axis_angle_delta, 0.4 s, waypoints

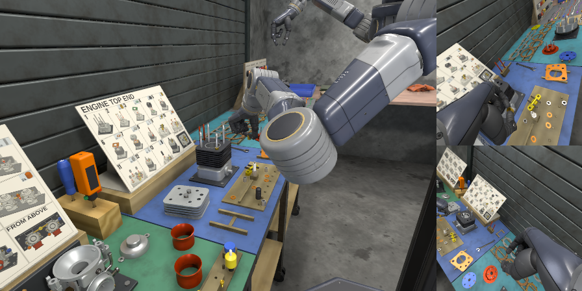R 458 -441 466, -6 16 -98, 94 34 0, 7, tips 15 31 124, 15 63 126, 7 44 74, -10 40 66, -21 39 60. L 462 -6 169, -7 -14 -99, -82 58 -2, 1, tips 18 -35 106, 18 -57 108, 6 -45 63, -10 -42 56, -22 -42 51. Base. Camera 231 735 457, 39 -84 -37, -91 -41 -4

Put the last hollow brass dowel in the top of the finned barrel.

right position: 0.0 0.0 0.0; gripper: 0.8; thumb: 0.0 0.0 0.0; index: 0.0 0.0 0.0; middle: 0.0 0.0 0.0; ring: 0.0 0.0 0.0; little: 0.0 0.0 0.0
left position: 13.2 -3.8 5.0; rotation: -0.02 -0.27 0.96 4.2; gripper: 0.0; thumb: 0.1 -0.7 -0.3; index: 0.1 0.7 -0.4; middle: 0.0 0.0 0.0; ring: 0.0 0.0 0.0; little: 0.1 0.0 0.0
base: 0.0 0.0 0.0
